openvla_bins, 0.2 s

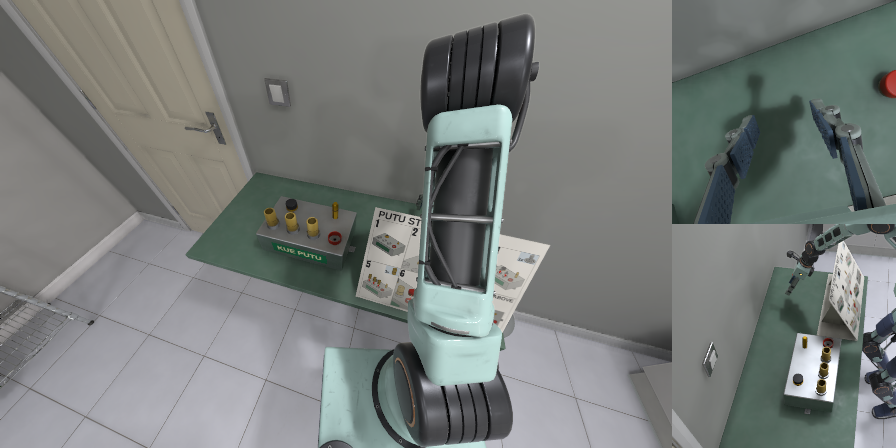R 343 -58 812, 14 29 94, 94 27 -23, 63. Camera 704, 0 -65 -76

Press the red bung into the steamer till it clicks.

164 141 127 128 138 141 122
